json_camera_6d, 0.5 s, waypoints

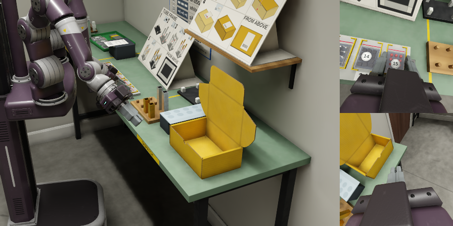R -105 24 1401, 70 71 -4, -48 42 -77, 4. L -203 -118 1929, 67 43 61, 44 44 -79, 51. Base. Camera 1658, 0 -88 -48
{"right": {"position": [-0.105, 0.024, 1.401], "rotation": [0.529, -0.558, -0.639, -0.479, 0.425, -0.768], "gripper": 0.004}, "left": {"position": [-0.203, -0.118, 1.929], "rotation": [0.603, -0.791, -0.103, 0.438, 0.437, -0.785], "gripper": 0.051}, "base": [0.000, 0.000, 0.000]}

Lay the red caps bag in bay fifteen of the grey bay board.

{"right": {"position": [-0.105, 0.024, 1.401], "rotation": [0.529, -0.558, -0.639, -0.479, 0.424, -0.768], "gripper": 0.007}, "left": {"position": [-0.203, -0.122, 1.927], "rotation": [0.604, -0.790, -0.103, 0.437, 0.437, -0.786], "gripper": 0.066}, "base": [0.000, 0.000, 0.000]}
